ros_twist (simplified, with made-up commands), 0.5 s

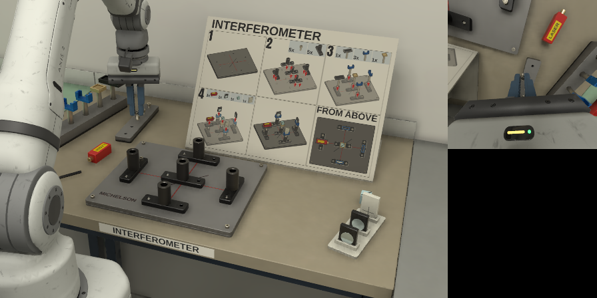R 635 62 74, 0 0 -100, -29 96 0, 8. Base. Camera -489 -426 670, 84 21 -50, 25 -97 1

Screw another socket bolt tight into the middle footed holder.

twist: {linear: {x: -0.137, y: -0.157, z: 0.051}, angular: {x: 0.00, y: 0.00, z: 1.55}}
gripper: {position: 0.000}
cmd_vel: {linear: {x: 0.000, y: 0.000}, angular: {z: 0.000}}
